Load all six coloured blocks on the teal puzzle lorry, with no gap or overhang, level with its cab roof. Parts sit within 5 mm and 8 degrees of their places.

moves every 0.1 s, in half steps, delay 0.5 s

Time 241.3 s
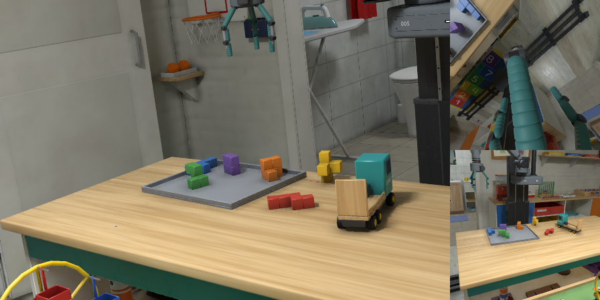C514 R514564801500600500425499566128e557461772

hold
R500504500
R500516500e500516500
R500532500e500532500
R500544500e500542500
R500552500e497546501
R500548500e497544501
R500540500e500540500
R500540500e500540500
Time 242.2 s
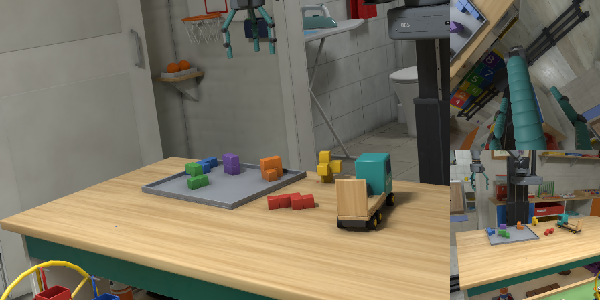C514 R515567801500600500425500566128e557464772

R500540500e500540500
R500540500e500540500
R500538500e501540498
R501536498e501538498
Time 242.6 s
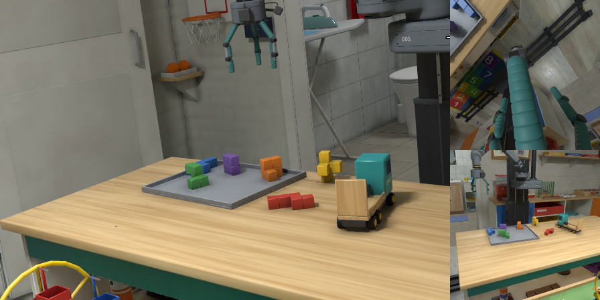C514 R514577801500600500425500566128e557474772

R500532500e503536499
R500524500e504530499
hold
hold
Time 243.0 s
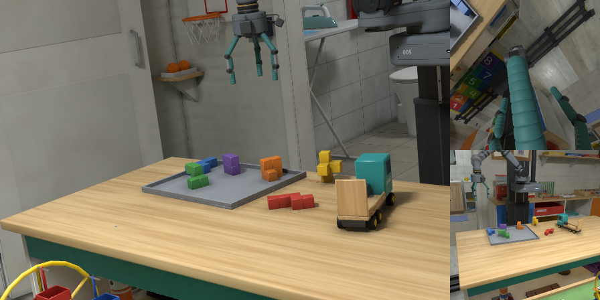C514 R515586801500600500425500566128e557483772

hold
hold
hold
R500502487500496500460
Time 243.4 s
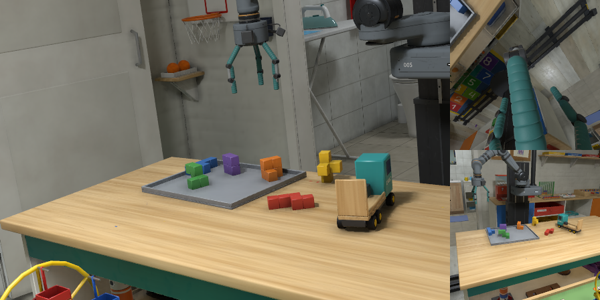C514 R514591801499600500425499566128e557488772

R499504468500492500460
R500510431500484500460
R503516396500474500460
R503520375500468500460
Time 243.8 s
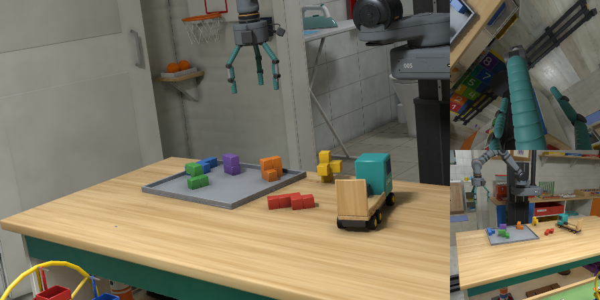C514 R515591801500600500425499566128e557488772

R503522369500468500460
R502522371500468500460
R502520371500468500460
R503520369500468500467
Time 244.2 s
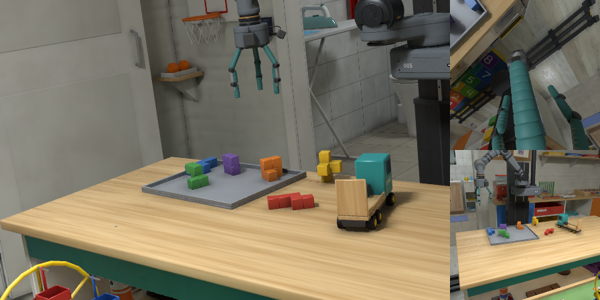C514 R515593787499600500418499557108e558487763

R503522369500468500500
R503522369498466499500
R502522371498466499500
R502522371500468500500
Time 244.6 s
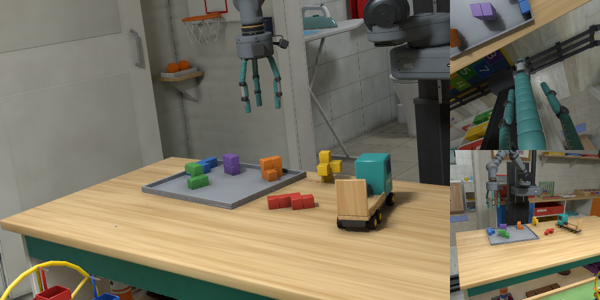C514 R515598759499600500406499535072e559485746

R503522369500468500500
R503522369498468499500
R502520371498468499500
R500520370498466499500
